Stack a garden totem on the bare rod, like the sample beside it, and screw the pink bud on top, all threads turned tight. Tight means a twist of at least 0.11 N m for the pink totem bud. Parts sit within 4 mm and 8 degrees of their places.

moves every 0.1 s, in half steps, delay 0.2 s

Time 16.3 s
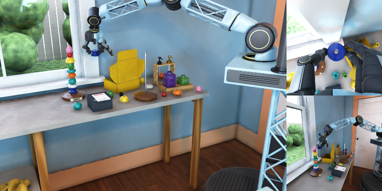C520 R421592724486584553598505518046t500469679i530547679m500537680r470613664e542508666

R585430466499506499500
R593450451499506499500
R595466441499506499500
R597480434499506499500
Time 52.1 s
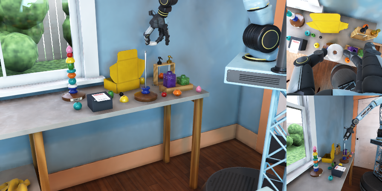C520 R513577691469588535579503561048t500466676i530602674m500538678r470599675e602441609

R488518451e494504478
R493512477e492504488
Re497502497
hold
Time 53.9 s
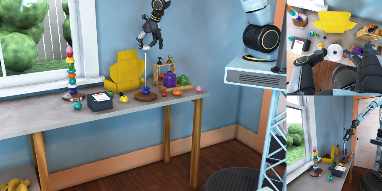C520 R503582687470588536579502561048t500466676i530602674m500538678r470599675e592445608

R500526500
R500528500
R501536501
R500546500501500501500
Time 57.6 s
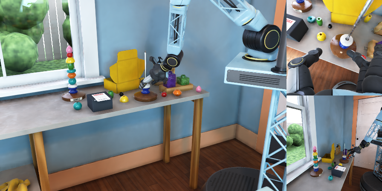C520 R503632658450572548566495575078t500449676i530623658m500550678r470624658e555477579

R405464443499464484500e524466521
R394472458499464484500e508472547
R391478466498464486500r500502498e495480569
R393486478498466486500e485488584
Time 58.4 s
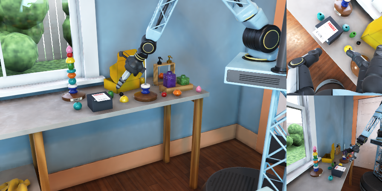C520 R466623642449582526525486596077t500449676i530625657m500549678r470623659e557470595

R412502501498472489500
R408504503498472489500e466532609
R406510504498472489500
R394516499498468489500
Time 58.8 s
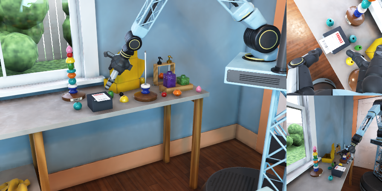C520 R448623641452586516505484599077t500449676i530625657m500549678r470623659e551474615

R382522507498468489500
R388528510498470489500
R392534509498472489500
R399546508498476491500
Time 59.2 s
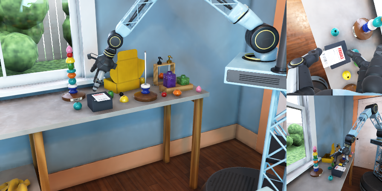C520 R424627642458591505481485597077t500449676i530625657m500549678r470623659e541489632

R413556509499480493500
R443554506500486497500e458592514
R469546501499492499500
R489528502
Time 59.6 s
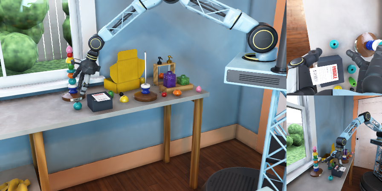C520 R408635643464593499467488593077t500449676i530625657m500549678r470623659e531512640

hold
R499502501501500501500
R501500499
hold
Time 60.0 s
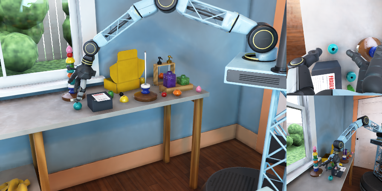C520 R406640643464593498465488593077t500449676i530625657m500549678r470623659e529516641

hold
hold
R499516501t500504500m500497500r500502498
R497536503t500505500m500495500
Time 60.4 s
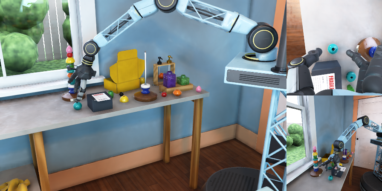C520 R406640643464593499464488593077t500449676i530625657m500549678r470623659e529516640

R497552503t500505500m500495500
R496556501t500505500m500495500
R497550500t500505500m500495500
R499544501t500505500m500495500
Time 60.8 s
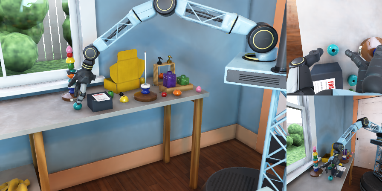C520 R405650644465594498464488593066t500454676i530625657m500544678r470622660e527522641

R500536500t500505500m500495500
R501530499t500505500m500495500
Rt500505500m500495500
R500506500t500505500m500494500
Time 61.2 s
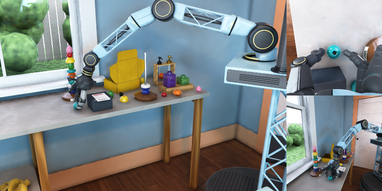C520 R405657644464593498464488593056t500459676i530625657m500538678r470622660e525528640

Rt500505500m500494500
Rt500505500m500499500
Rt500502499m500496499
Rt500507498i500497502m500488497r500500499
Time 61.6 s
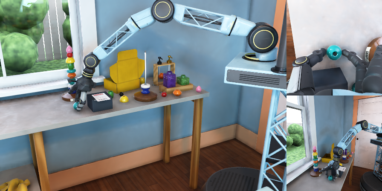C520 R405658644464593499465488593048t500464676i530625657m500535679r470622660e525528640

Rt500511497i500493506m500480494r500496503
Rt500512497i500493506m500480494r500493506
Rt500513497i500492506m500480494r500494505
Ri500492506r500495503
Ri500492506r500496503
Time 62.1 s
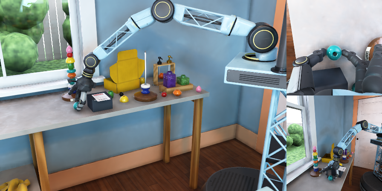C520 R405658644464593499465488593045t500464676i530618663m500533678r470614666e525528640

Ri500492505r500498501
Ri500492505
hold
Ri500494503r500496502
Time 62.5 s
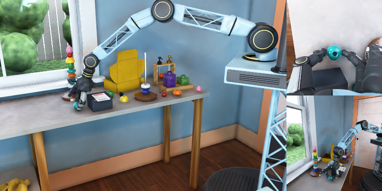C520 R405658644464593499465488593045t500465676i530607670m500533678r470608670e525528640

Ri500495503r500494503
hold
Ri500496502r500494503
Ri500498501r500494503
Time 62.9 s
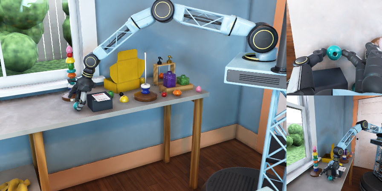C520 R405658644464593499465488593045t500465676i530601674m500533678r470604672e525528640

hold
R501494501i500499500r500496502
R504476502
R507452502
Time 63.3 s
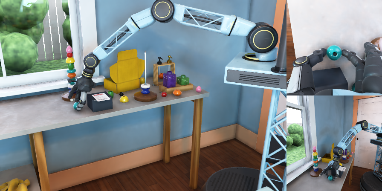C520 R405658644464593499465488593045t500465676i530599675m500533678r470598675e525528640

R520426507i500497501r500498501
R533408513
R547400519
R556402522
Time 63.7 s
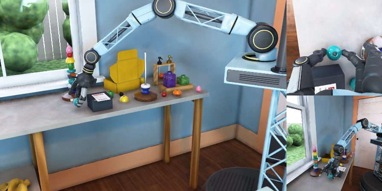C520 R407648645464593499465488593045t500465676i530596676m500533678r470595676e529516641

R564410526
R570414526
R578418529499502499500e565408524
R582424528499504499500e568410522
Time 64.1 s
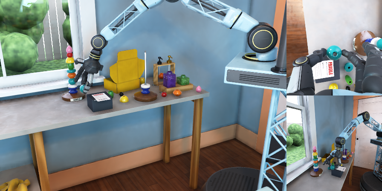C520 R420627650463593499465487593045t500465676i530595676m500533678r470595677e540495644

R585430531499508499500e570414512
R586430527499512499500e569416499
R589434527500514497500e571420492
R592434527500516497500
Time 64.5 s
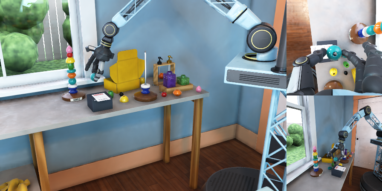C520 R435614655463593500468488594045t500465676i530595676m500533678r470595677e554477647

R592436527500518497500
R592436527499520499500
R591436526499520499500
R592438527500520497500
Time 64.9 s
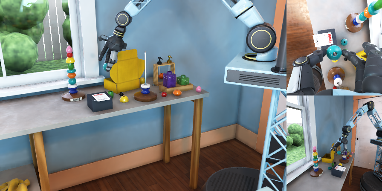C520 R455599660464593505481488597045t500465676i530595676m500533678r470595677e569462643

R592440527500520497500
R593442529499520499500
R598448533499520499500
R602456535500520497500
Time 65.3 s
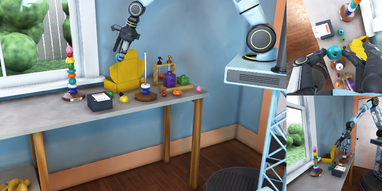C520 R474587666465593509494488599045t500465676i530595676m500533678r470595677e586450638

R602464535501518499500
R602472535501516499500
R602480537499514499500
R596488537499512499500
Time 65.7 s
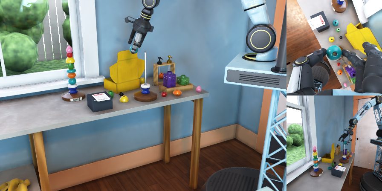C520 R491580671466593513505488599045t500465676i530595676m500533678r470595677e602442633

R575496529499508499500
R552500518500506497500
R527500508
hold
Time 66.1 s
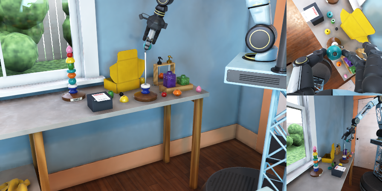C520 R510578678467593515513488598045t500465676i530595676m500533678r470595677e612438631

hold
hold
hold
hold
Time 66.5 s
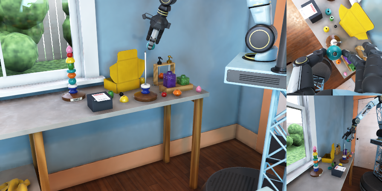C520 R511578679468593516513488598045t500465676i530595676m500533678r470595677e613438631

hold
R488500516t500511497m500483495
R474500531m500484496
R464500544499500499500t500510498m500485497
R463500542t500509498m500486497
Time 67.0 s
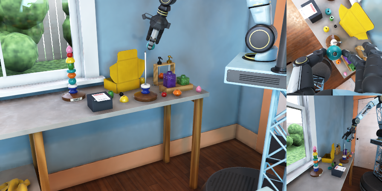C520 R509578680468593516514488598045t500465676i530595676m500533678r470595677e610439633

R473504533
R485512519t500508498
R495518507m500487496
R499520501m500487497
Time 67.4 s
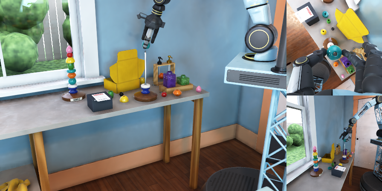C520 R503579688469594515513489598045t500465676i530595676m500533678r470595677e605442637

R501524499
R500528500
R500536500
R500544500
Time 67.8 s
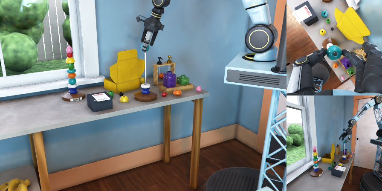C520 R503584688469594515513489598045t500465676i530595676m500533678r470595677e602443639

R503552500501498507500
R503554500502498514500
R506544500502498520500
R504532499503498521500
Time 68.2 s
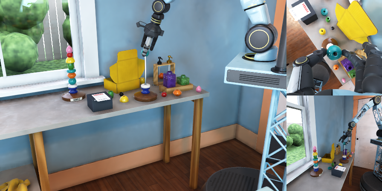C520 R503593688466593515513488598045t500465676i530595676m500533678r470595677e598446643

R504526502503498521500
R504526502503498521500
R504528502503498524500
R504530502502496526500
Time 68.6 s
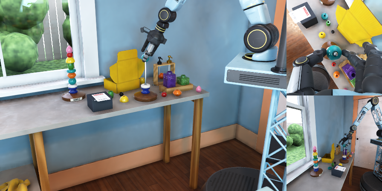C520 R503600688452586517513488598045t500465676i530595676m500533678r470595677e600447652

R504532502502496526500e513530583
R504544502503496527500
R504558499503498524500
R503576500
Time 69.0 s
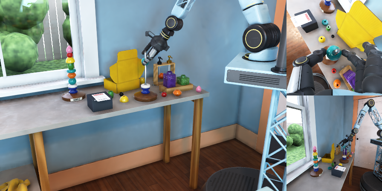C520 R503605688439577517513488598045t500464676i530595676m500532678r470595677e602453667

R503588500500500506500
R501594499
R503588500
R501572501
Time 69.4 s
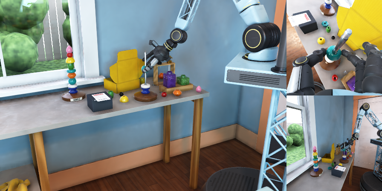C520 R503620688432571518513488598045t500464676i530595676m500532678r470595677e592466681

R500554500
R501536499
R503524500
hold
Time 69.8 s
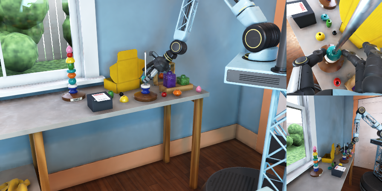C520 R503635688432571518513488598045t500464676i530595676m500532678r470595677e585476688

hold
hold
R500504500499500501500t500507499m500490498
R500504500500498503500t500503499m500496499
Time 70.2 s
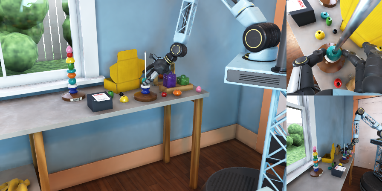C520 R504636688432571518513488598045t500464675i530595676m500532678r470595677e585477689

R503504500498498504500t500499500m500500501
R503504500500500506500m500501500
R503504500500500506500t500499500
R504500499501500504500t500499500m500501499
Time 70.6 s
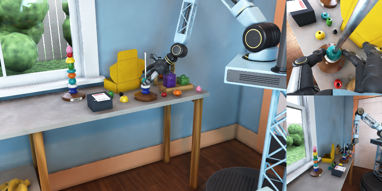C520 R504636688430570517513489599047t500463675i530595676m500534679r470595677e586478691

R517490495500506503500t500498500m500502500
R529480490499514501500t500493500i500507497m500507500r500507496
R530470486499524501500t500490500i500517491m500510500r500517491
R523466484497534500500t500488500i500517490m500511500r500517490
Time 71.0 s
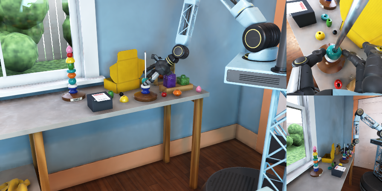C520 R506635688429568519516489598051t500462675i530595676m500535678r470595677e586477691

R518466484497540500500t500488500i500516489m500511500r500516489
R516466485499540501500i500514489m500508500r500512491
R516470488499540501500t500496500i500511492r500511491
R515472489497540500500i500507495r500507494
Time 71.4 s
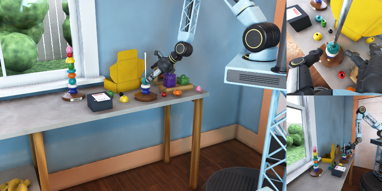C520 R511629685435568533538491592076t500449676i530615665m500548678r470615665e583470679

R515474489497540500500i500503498r500504496
R517476490497540500500i500501499
R520480492496542501500
R519482494497542500500
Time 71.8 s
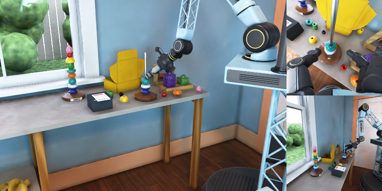C520 R515623683447568550564494577081t500447676i530624658m500551678r470624657e580465668

R520484495499540501500i500502498r500501500
R523486495499540501500
R528492499497540500500
R527496500497540500500
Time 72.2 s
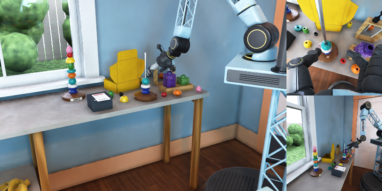C520 R520619683462569561583496556081t500447676i530623659m500551678r470626656e578462660

R528500501497540500500
R530502503497542500500
R534504504496540501500
R535508506496540501500
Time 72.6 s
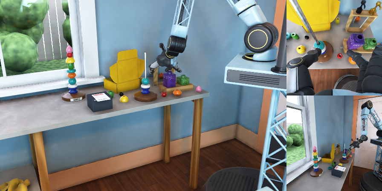C520 R527619683480570568595497531081t500447676i530623659m500551678r470625657e576462656

R545518511497536500500
R556528514499530499500
R570544520499518499500
R580558525
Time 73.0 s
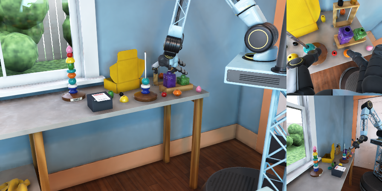C520 R536622685496572570600498507081t500447676i530623659m500551678r470625657e573464657

R579572528
R565576527
R543566520
R523550514
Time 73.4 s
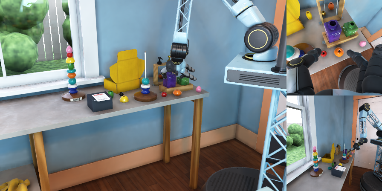C520 R549634690499572569600498504081t500447676i530623659m500551678r470625657e568474666

R508526506
R503510503
hold
hold
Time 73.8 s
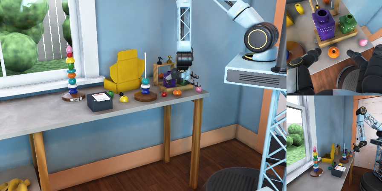C520 R554642692499572569600498504081t500447676i530623659m500551678r470625657e564480670

hold
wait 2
R500516503t500504500i500502498m500497500
R500534508t500505500m500495500
R499548511t500505500
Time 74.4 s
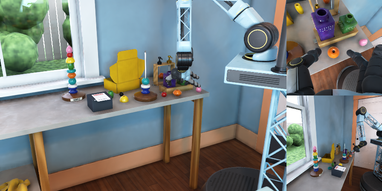C520 R554644693499572569600498504078t500448676i530622659m500550678r470625657e563481671

R498550513t500505500m500495500e476554530
R499546511t500505500m500495500
R499540511t500505500m500495500
R501534510t500505500m500495500
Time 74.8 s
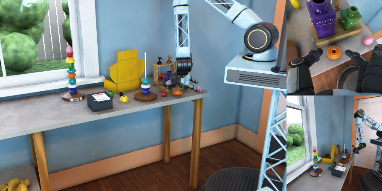C520 R553654695499572569600498503067t500454676i530622660m500544678r470625657e558491676

R501528507t500505500m500495500
R501518504t500505500m500495500
Rt500505500m500495500
Rt500505500m500495500
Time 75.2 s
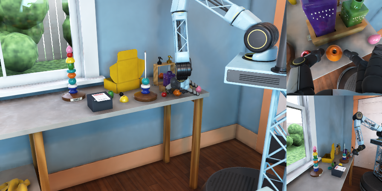C520 R554659696499572569600498504056t500459676i530622660m500538678r470625657e556497679

Rt500505500m500495500
Rt500502500m500496499
Rt500506499i500499500m500488497r500497503
Rt500511498i500496503m500481495r500493506
Rt500513497i500493506m500481495r500491508
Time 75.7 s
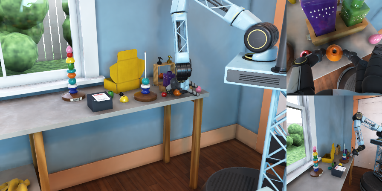C520 R554659696499572569600498504052t500461676i530622660m500536678r470625657e556497679

Rt500514497i500494504m500481495r500492506
Ri500495503m500481495r500492506
Rt500514497i500496503r500493505
R497488497i500492505
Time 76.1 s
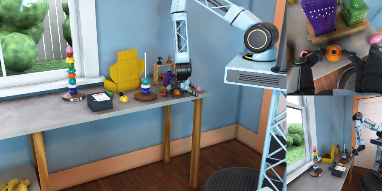C520 R554659696499572569600498504049t500462676i530612668m500534678r470613667e556497679

R493466493
R482438489i500497502r500501499
R468414489500496500500i500497501
R454400491500490500500
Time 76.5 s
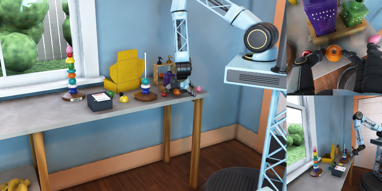C520 R553655695499572569600498504049t500462676i530604673m500534678r470606672e558491676

R444398492500482500500
R438400491500472500500i500496502
R437402493500466500500i500495502
R438404491500462500500
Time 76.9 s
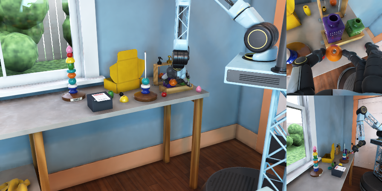C520 R541633693491572568599498515049t500462676i530601674m500534678r470603674e570471665

R442406490501460501500i500496502
R445406487501460501500
R451404485499460501500
R457400480499460501500
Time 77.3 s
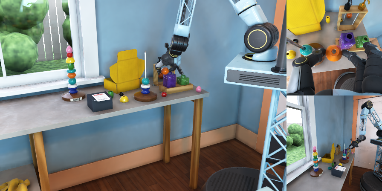C520 R530616691475572565592498538049t500462676i530596676m500534678r470603674e586455655

R463396474500460500500
R469394472500464500500
R472396469500468500500
R479410473499476501500
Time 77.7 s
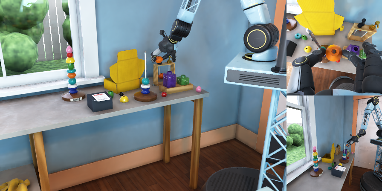C520 R521594686457572554577498564049t500462676i530595677m500534678r470603674e606442641

R484434479499484501500
R489460488499492501500
R495482494500496500500
hold
